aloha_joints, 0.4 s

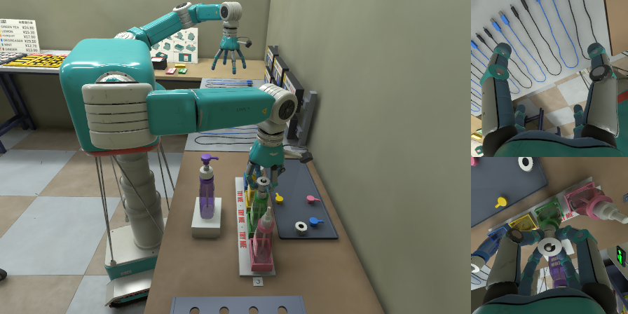R joints 58 109 -59 108 106 -82 -167, 354 -524 189, 0 0 -100, -100 -6 0, 26, tips 0 -19 122, 20 0 122, 0 20 122, -20 0 122. L joints 105 49 -74 91 -70 97 -25, 463 139 293, 0 0 -100, 0 -100 0, 126, tips 0 73 123, 73 0 123, 0 -73 123, -73 0 123. Torso joints 413. Base. Camera 118 -954 602, 28 77 -57, 95 -31 5
[1.837, 0.858, -1.299, 1.585, -1.216, 1.688, -0.429, 1.00, 0.000, 0.073, 0.123, 0.073, 0.000, 0.123, 0.000, -0.073, 0.123, -0.073, 0.000, 0.123, 1.016, 1.895, -1.028, 1.893, 1.855, -1.438, -2.912, 0.21, 0.000, -0.019, 0.122, 0.020, 0.000, 0.122, 0.000, 0.020, 0.122, -0.020, 0.000, 0.122, 0.413, 0.000, 0.000, 0.000]

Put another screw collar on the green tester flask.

[1.838, 0.851, -1.301, 1.576, -1.217, 1.690, -0.431, 1.00, 0.000, 0.073, 0.123, 0.073, 0.000, 0.123, 0.000, -0.073, 0.123, -0.073, 0.000, 0.123, 0.976, 1.877, -1.053, 1.899, 1.828, -1.375, -2.921, 0.09, 0.000, 0.005, 0.107, -0.014, 0.000, 0.098, 0.000, -0.014, 0.098, 0.015, 0.000, 0.098, 0.413, 0.000, 0.000, 0.000]
